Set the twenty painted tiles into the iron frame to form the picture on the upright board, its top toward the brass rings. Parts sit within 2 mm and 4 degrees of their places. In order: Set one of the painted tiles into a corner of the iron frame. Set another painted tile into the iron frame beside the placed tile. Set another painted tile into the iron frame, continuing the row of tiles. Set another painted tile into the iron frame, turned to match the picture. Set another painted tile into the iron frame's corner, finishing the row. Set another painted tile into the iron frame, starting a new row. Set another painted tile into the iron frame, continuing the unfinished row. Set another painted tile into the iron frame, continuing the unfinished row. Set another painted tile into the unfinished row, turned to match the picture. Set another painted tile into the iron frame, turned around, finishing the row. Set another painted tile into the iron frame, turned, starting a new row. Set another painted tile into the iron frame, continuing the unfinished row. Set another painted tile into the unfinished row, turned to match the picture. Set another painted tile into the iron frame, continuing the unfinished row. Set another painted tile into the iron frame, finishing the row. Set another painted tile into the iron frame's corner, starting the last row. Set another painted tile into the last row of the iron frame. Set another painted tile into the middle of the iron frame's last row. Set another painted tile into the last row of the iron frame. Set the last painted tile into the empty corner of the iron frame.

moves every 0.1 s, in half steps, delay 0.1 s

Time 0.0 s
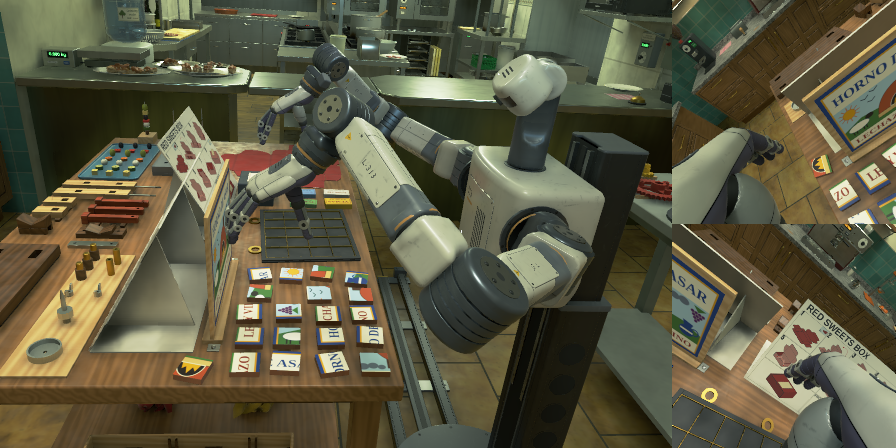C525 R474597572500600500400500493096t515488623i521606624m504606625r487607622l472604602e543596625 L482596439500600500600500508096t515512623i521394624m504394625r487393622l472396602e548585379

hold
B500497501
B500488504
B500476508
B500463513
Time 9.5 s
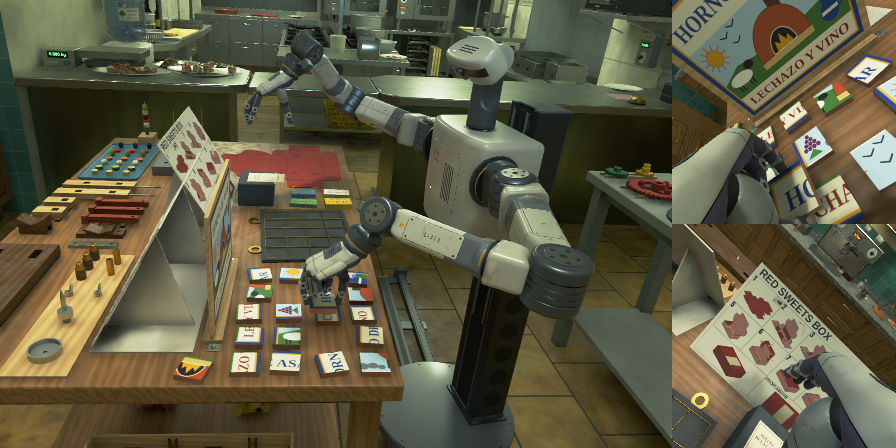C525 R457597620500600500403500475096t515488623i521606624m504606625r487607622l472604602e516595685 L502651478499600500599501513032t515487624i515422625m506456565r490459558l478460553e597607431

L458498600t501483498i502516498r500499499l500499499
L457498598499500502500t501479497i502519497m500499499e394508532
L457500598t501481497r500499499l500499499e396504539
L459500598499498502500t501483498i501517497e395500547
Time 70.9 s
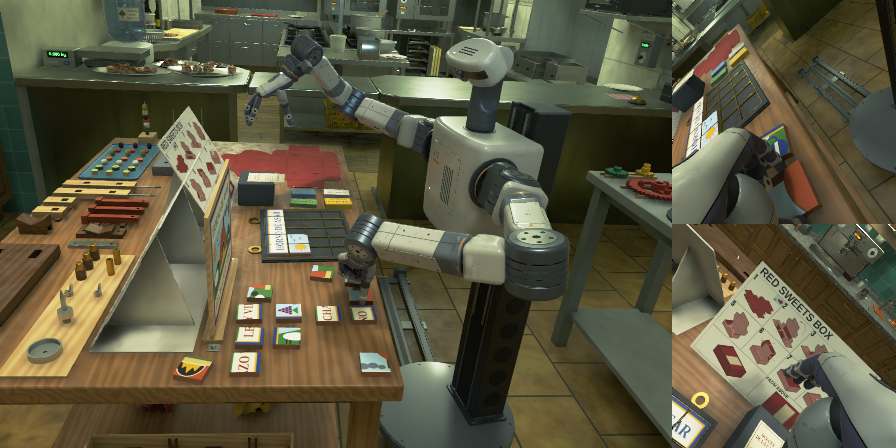C525 R457598620500600500403500475096t515488623i521606624m504606625r487607622l472604602e516597685 L525664503500600500507500400031t515486624i515422625m507457573r490460565l479460558e588600432

L500482500t503467492i504531492m500500497r500500497
L496466505t502472494i503527494m500500497r500500497l501499498
L490452518498498499500t501477496i502522496m500500497r500500497l500500498e486476504
L480450538496498499500t501483497i501517497m500500497r500500497l500500498e461470511
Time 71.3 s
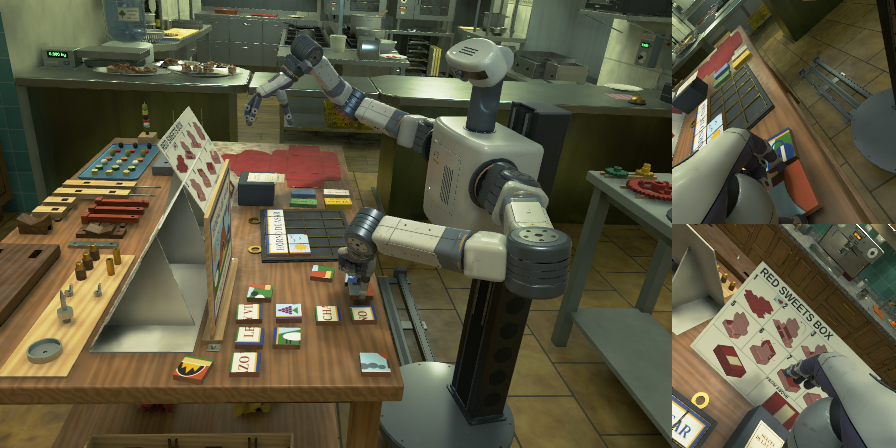C525 R457598620500600500403500475096t515488623i521606624m504606625r487607622l472604602e516597685 L525659504500600500507500400030t515485624i515422625m507457569r490460561l479460555e588599432

L464458562494498498500t501488498i502513498m500500497l500500498e433464519
L451472583494498498500t500491499i501510499m500500497r500499497l500499498e406462534
L446484594494496500500t500492499i501508499m500500497l500499498e393464548
L444494600496496501500t501489499i501510499m500499498e395470555
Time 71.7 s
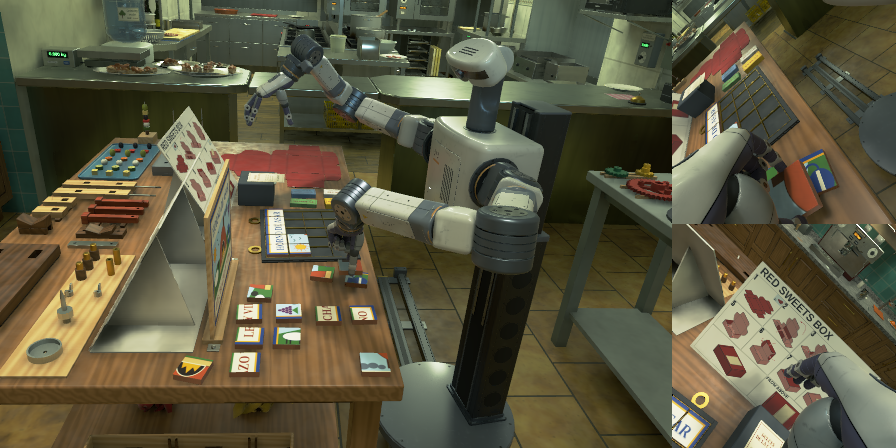C525 R457598620500600500403500475096t515488623i521606624m504606625r487607622l472604602e516597685 L517651517501600496508496400032t515486624i515422625m507457565r490459558l479459553e575592437

L445498602496496501500t501485498i501514498r499499499l500499499e396472564
L443500602496496501500t501483498i501516498m500499499e400474574
L444500600496496501500e406478582
L444500600494496500500r500499499e412482588
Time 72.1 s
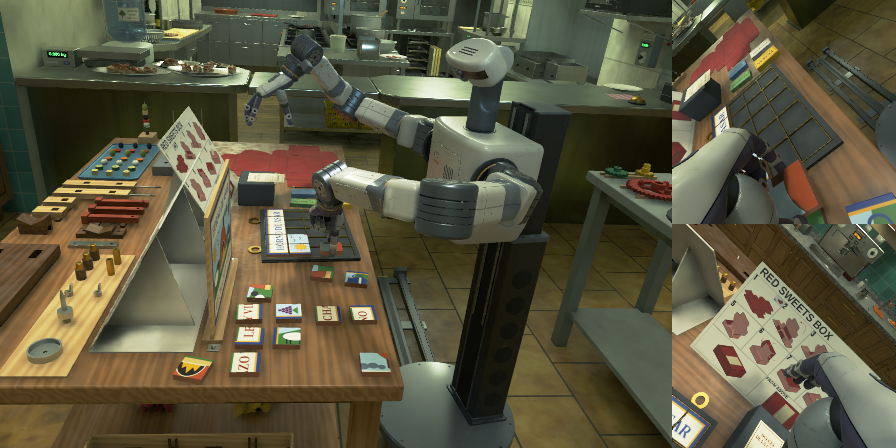C525 R457598620500600500403500475096t515488623i521606624m504606625r487607622l472604602e516597685 L506651538502600492511492401032t515485624i514422625m507455563r490459557l478458551e553586450

L443498602t501485498e418486596
L444502600496498501500t501486498i502515498r500499499l500500499e428490597
L444504600496496501500t501487498i502514498r500499499e434494603
L442510599494496500500t501488498i502513498e440504607
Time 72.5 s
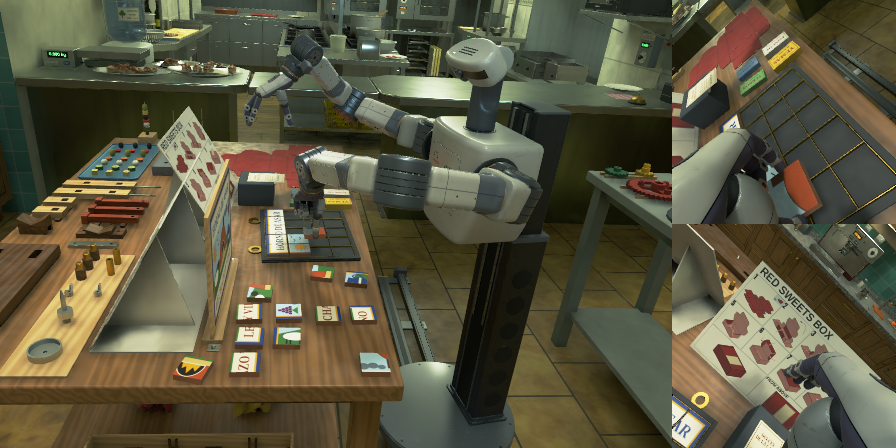C525 R457598620500600500403500475096t515488623i521606624m504606625r487607622l472604602e516597685 L494651559503599488513488402032t515485624i515422626m507455563r490458556l478458551e536583470

L441516601494496500500e447512611
L452522588t500487498e460516596
L466524561497498501500t500485498i501514498
L480518531t501484498i501515498
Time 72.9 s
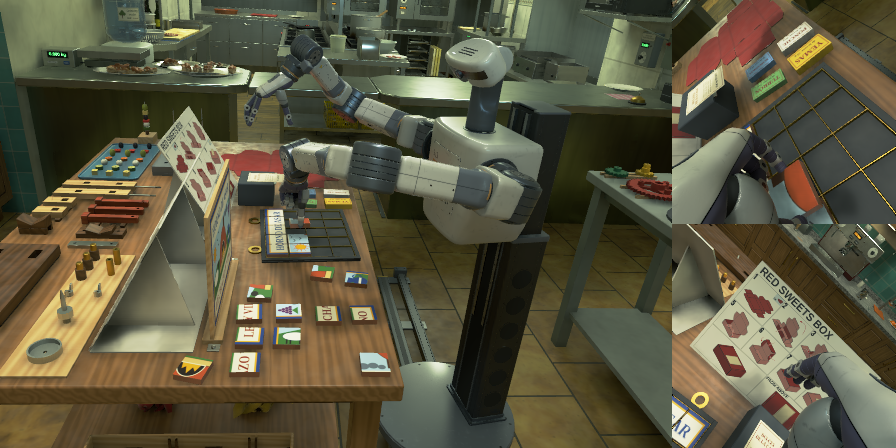C525 R457598620500600500403500475096t515488623i521606624m504606625r487607622l472604602e516597685 L483655578504599484515484402032t515486624i515422625m507455563r490457556l478458551e525585492

L491508510
hold
L500500500
hold
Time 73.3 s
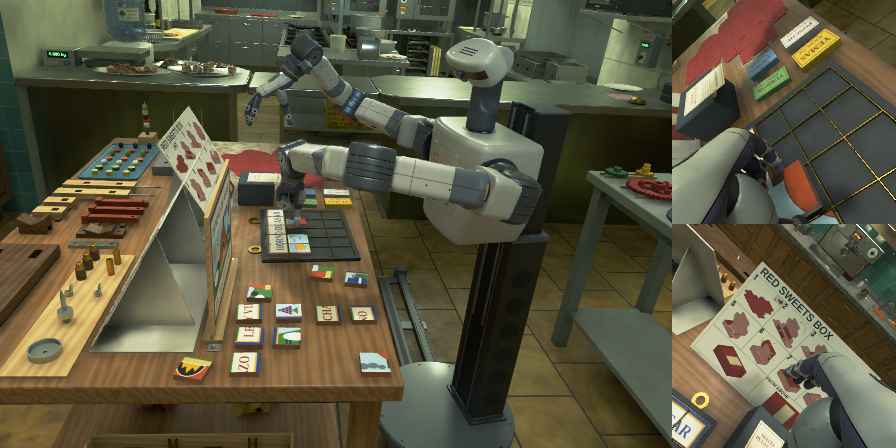C525 R457598620500600500403500475096t515488623i521606624m504606625r487607622l472604602e516597685 L481656580503599484516484403032t515485624i515422625m507455563r490457556l478458551e523587497

L500504500t501486499i501514498
L501512498502500501500
L503520499
L500522500
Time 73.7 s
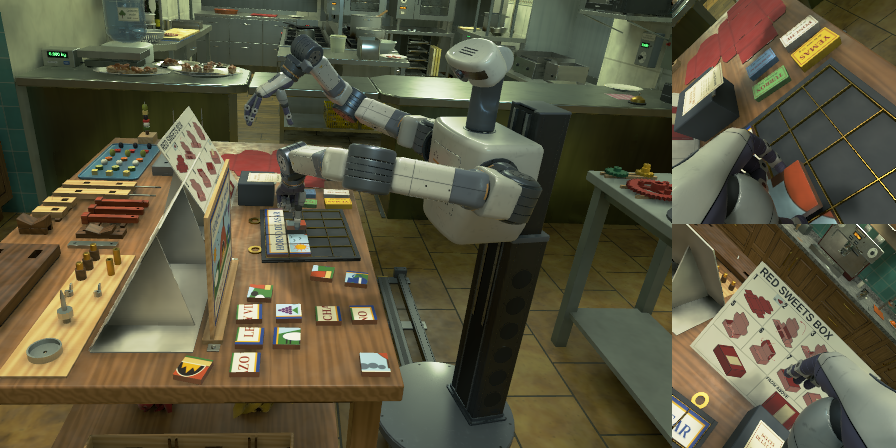C525 R457598620500600500403500475096t515488623i521606624m504606625r487607622l472604602e516597685 L482658580503599485516485402032t515486625i514422625m507455563r490457556l478458551e523587496

L500516500t501487498i502513498
L499510502t501488498i502512498
L500506500
L500504500t501487498
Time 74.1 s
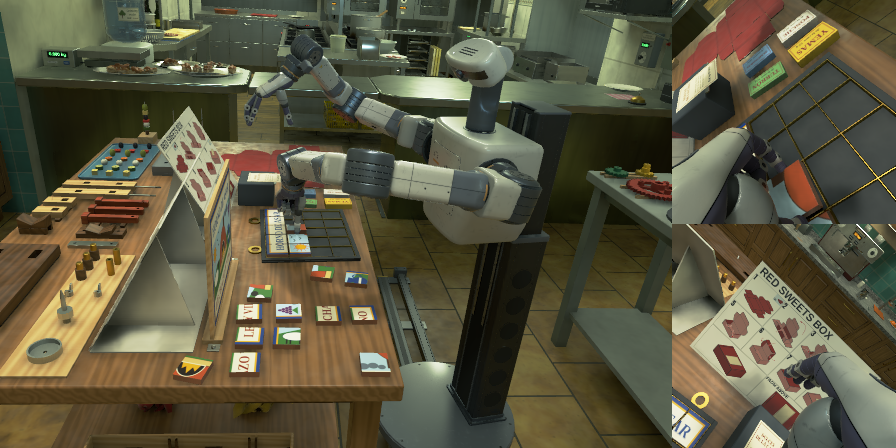C525 R457598620500600500403500475096t515488623i521606624m504606625r487607622l472604602e516597685 L482661581503599485516485402032t515486624i515422625m507455563r490457556l478458551e523589496

Lt501483498i501516498
Lt501482497i501517497
hold
Lt500491499i501509499
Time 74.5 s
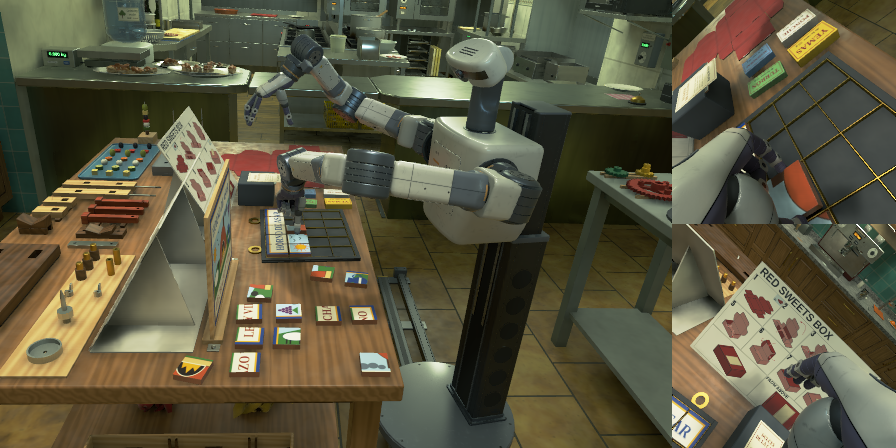C525 R457598620500600500403500475096t515488623i521606624m504606625r487607622l472604602e516597685 L482661581503599485516484402032t515486624i515422625m507455563r490457556l478458551e523590497

Lt500501500i501500500
Lt500502500i501498500
Lt500504500i500496500
Lt500505500i500495500m500501503r500501502l500501501
Lm500500506r500503503l501502505
Lt500502500m500500506r500502506l500501504
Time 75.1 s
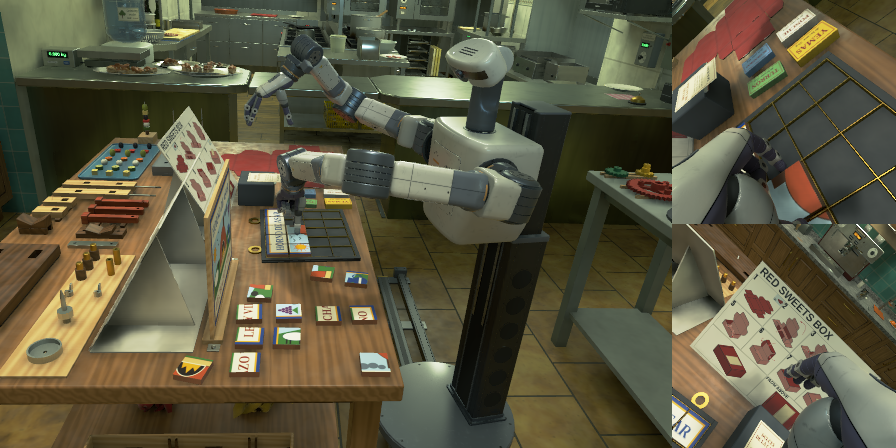C525 R457598620500600500403500475096t515488623i521606624m504606625r487607622l472604602e516597685 L482661581503599485516485402038t515490624i515418625m507456564r490457556l478458551e523590497

Lm500500506r500501504l501502504
L500494500m500501505r500500503l501501504
L500482500m500501504r500500502l501501504
L502470494500498500500r500500502
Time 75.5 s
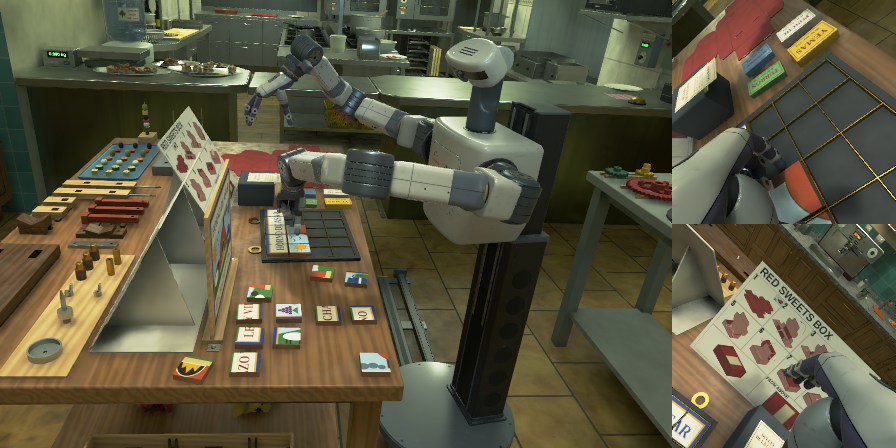C525 R457598620500600500403500475096t515488623i521606624m504606625r487607622l472604602e516597685 L482661581503599485516485402041t515492624i515416625m507456571r490460561l478461555e523590496

L507462483502494501500r500500502
L514460460502484501500m500500501r500500502l500500501e521458458
L523466434502476501500r500500502e535450433
L529476413504470501500r500500502e549448417
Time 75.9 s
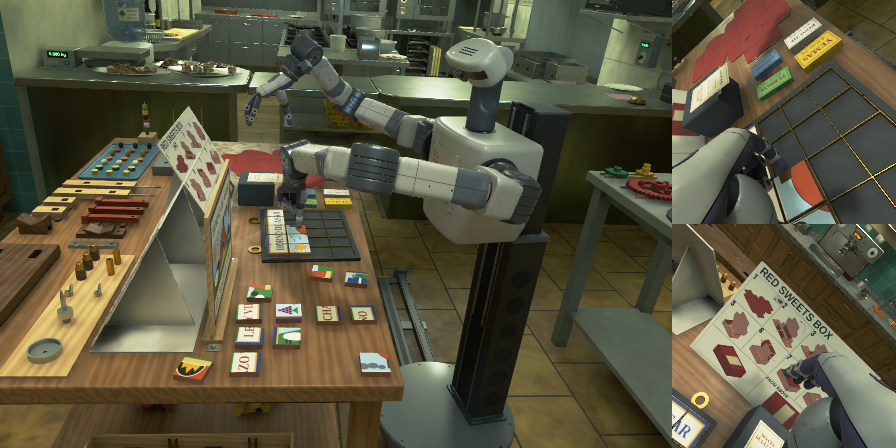C525 R457598620500600500403500475096t515488623i521606624m504606625r487607622l472604602e516597685 L483654577503599486521485403040t515492624i515416625m507457574r490460564l479461559e525584492

L535488400504468501500e557456411
L536494396502468501500e563462413
L537498394502468501500e568466416
L539500395502468501500e575472419
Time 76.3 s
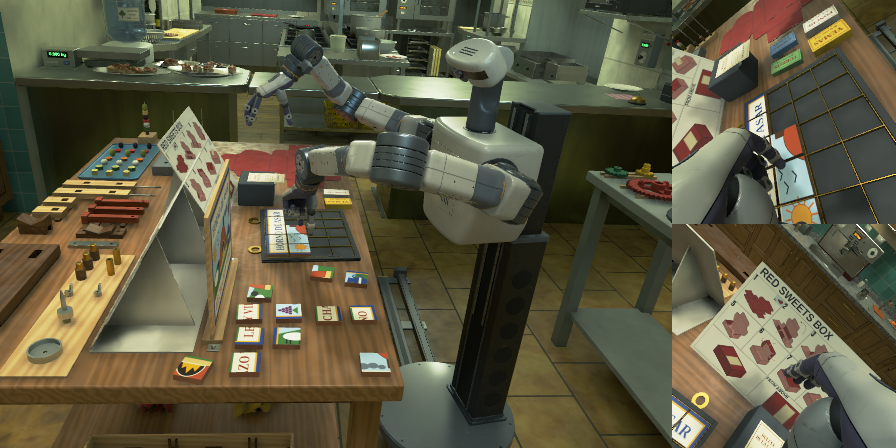C525 R457598620500600500403500475096t515488623i521606624m504606625r487607622l472604602e516597685 L490651558505599489542488410040t515492624i515416625m507457574r490460566l479461559e537575474

L538500397502468501500e578478424
L537500394502468501500e583484427
L536500396502468501500e586504424
L538500397502468501500e592528420
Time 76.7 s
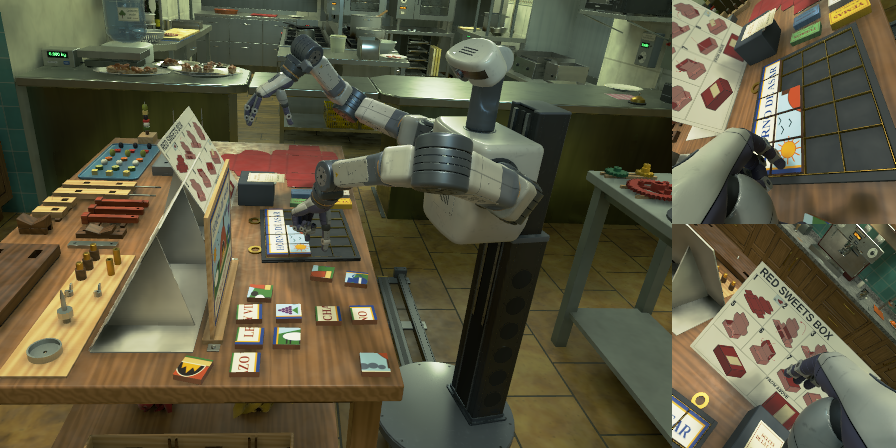C525 R457598620500600500403500475096t515488623i521606624m504606625r487607622l472604602e516597685 L497651538506600492559490420040t515492624i515416625m507457574r490460566l479461559e553570457

L539500395501468503500e598550420
L537500394501470503500e604554428
L537502394501468503500e610562436
L536500396501468503500e612558451
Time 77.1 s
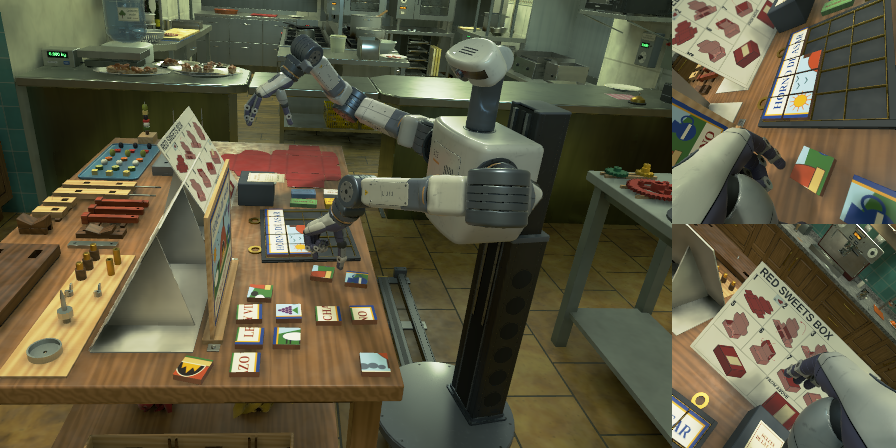C525 R457598620500600500403500475096t515488623i521606624m504606625r487607622l472604602e516597685 L505651517505600495576493436040t515492624i515416625m507457574r490460566l479461559e574578441

L539500395499468502500
L538500397499470502500
L538500397499470502500
L537500394501468503500
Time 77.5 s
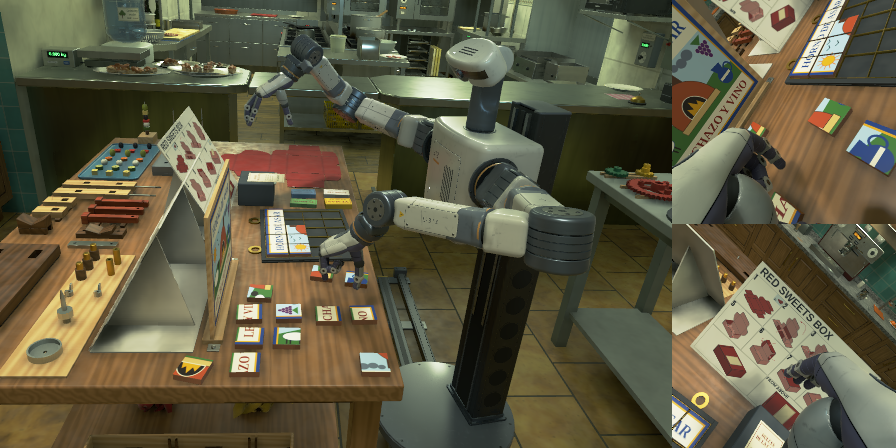C525 R457598620500600500403500475096t515488623i521606624m504606625r487607622l472604602e516597685 L514651493504600498590496457040t515492624i515416625m507457574r490460566l479461559e598591432

L537500394501468503500
L537502394499468502500
L537506394499468502500
L538512397499468502500
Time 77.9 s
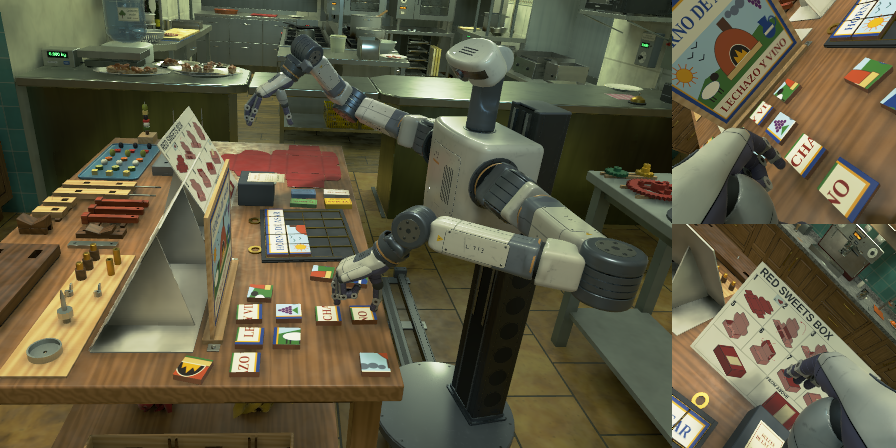C525 R457598620500600500403500475096t515488623i521606624m504606625r487607622l472604602e516597685 L521651471502600500598498479040t515492624i515416625m507457574r490460566l479461559e620604432

L538518397499468502500
L532526410499472502500
L522530436499480502500
L513526464497488501500
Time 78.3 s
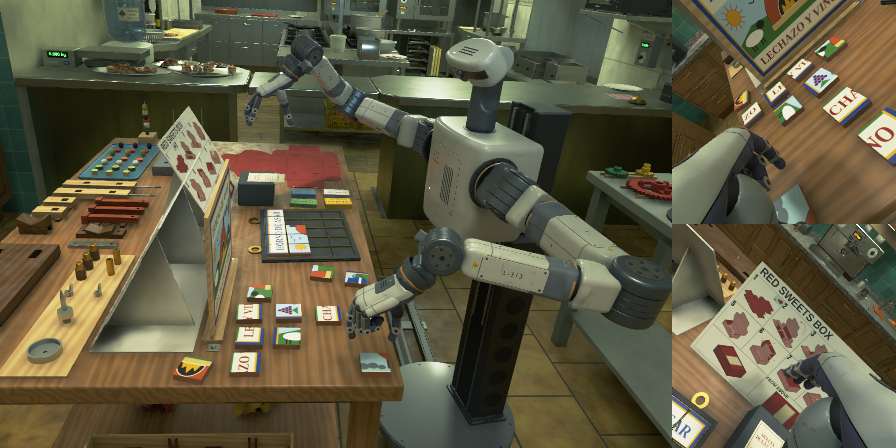C525 R458598620500600500403500475096t515488623i521606624m504606625r487607622l472604602e516597685 L529655450500600501600500501040t515492624i515416625m507457574r490460566l479461559e634613437

hold
L501504498
hold
hold
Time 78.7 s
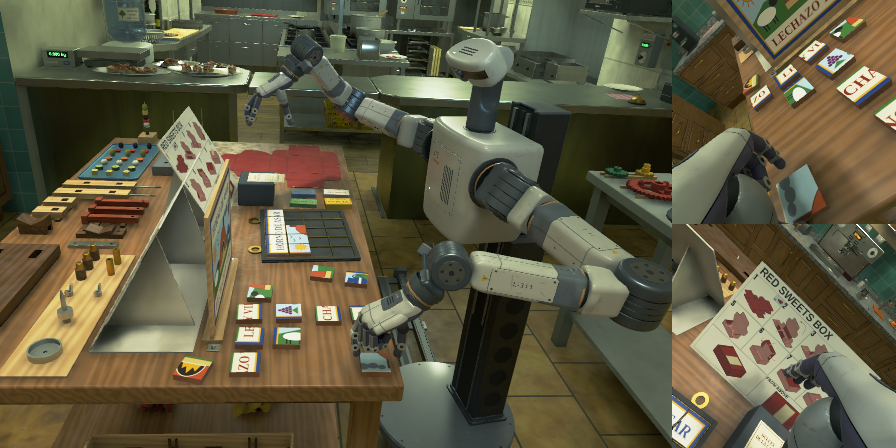C525 R457598620500600500403500475096t515488623i521606624m504606625r487607622l472604602e516597685 L531658445500600500600500507040t515492624i515416625m507457574r490460566l479461559e637615438

L498512499
L498526499
L498530499e500504500
L498524499e500504500
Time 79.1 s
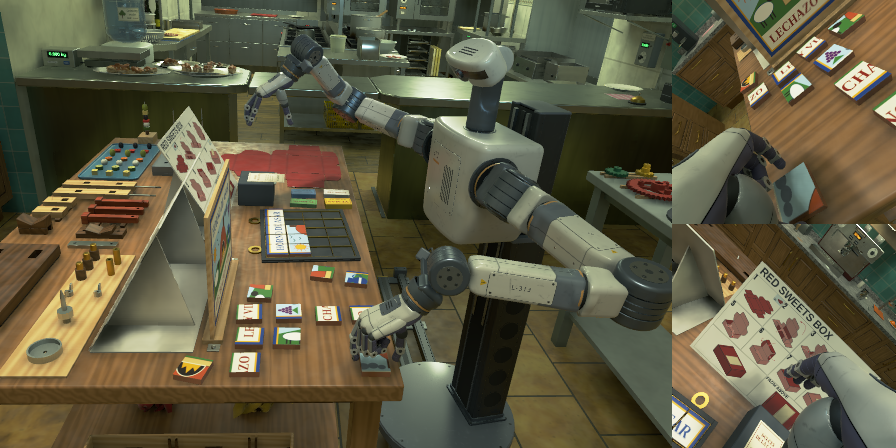C525 R457598620500600500403500475096t515488623i521606624m504606625r487607622l472604602e516597685 L530661445500600500600500506040t515492624i515416625m507457574r490460566l479461559e637614438

L500512500e502502501
hold
hold
hold
Lt500495500i500505500
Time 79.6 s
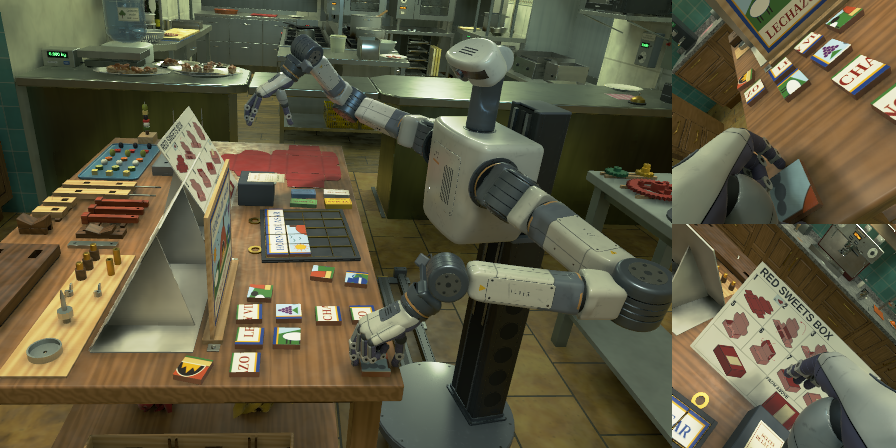C525 R457598620500600500403500475096t515488623i521606624m504606625r487607622l472604602e516597685 L530664445500600500600500506040t515492624i515416625m507457574r490460566l479461559e637615438

hold
Lt500495500i500505500
Lt500496500i500504500
Lt500496500i499500500
Lt501494500i501507500
Lt501479497i502522496m500500497r500500498l500499498
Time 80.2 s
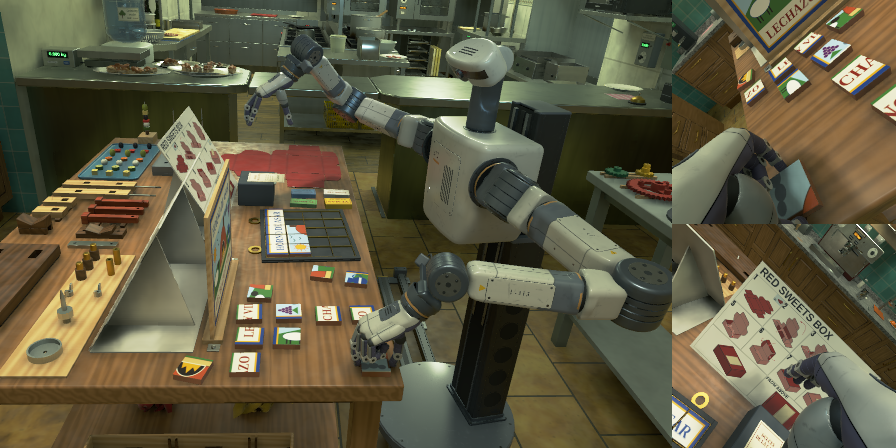C525 R457598620500600500403500475096t515488623i521606624m504606625r487607622l472604602e516597685 L530664445500600500600500506033t515486624i515420625m507457574r490460566l479461559e637615438

Lt503466491i504535490r500500497l501500497
L500494500i504534490m500500497l501499497
L500482500t502468492i504531491m500500497r500500497l501499497
L498468508501504498500t501474495i503527494m500500497r500500497
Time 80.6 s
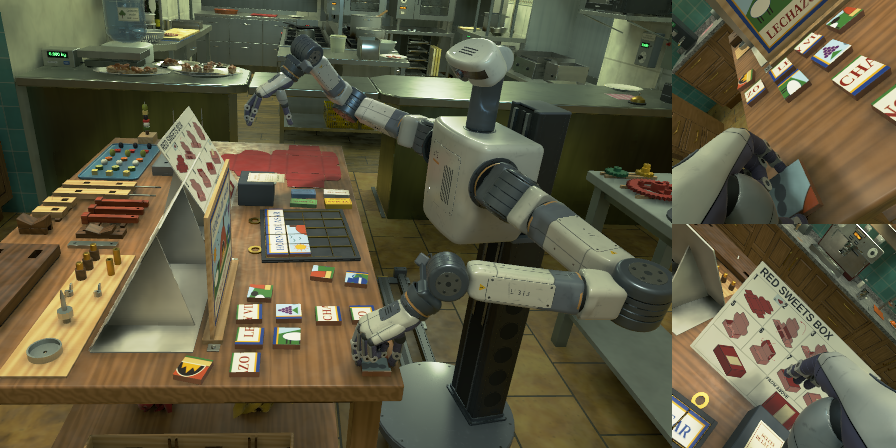C525 R457598620500600500403500475096t515488623i521606624m504606625r487607622l472604602e516597685 L530663445500600500600500506030t515485624i515422625m507457571r490460563l479460556e637615438

L492454519501508498500t501480496i502521496m500500497l500500498
L484450539501514498500t501485498i501516498m500500497r500500497l500500498
L476456564501522498500t501489499i502512499m500500497l500500498
L471470587501528496500t501492499i501509499m500500497r500499497l500499498
